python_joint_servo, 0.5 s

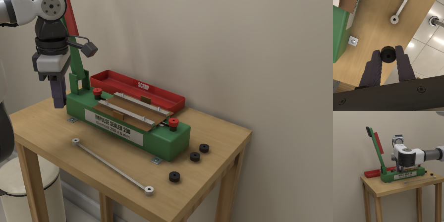R joints -89 91 82 123 84 96 26, 598 184 114, 0 -1 -100, -87 -49 0, 23. Torso joints 600. Base. Camera 76 -327 487, 79 36 -49, 43 -90 5
arm.servo_j([-1.548, 1.595, 1.426, 2.143, 1.465, 1.673, 0.458])
arm.gripper.move(0.023)
torso.move(0.600)
base.move(0.000, 0.000, 0.000)

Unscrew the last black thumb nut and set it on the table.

arm.servo_j([-1.568, 1.523, 1.550, 2.148, 1.593, 1.613, 0.846])
arm.gripper.move(0.000)
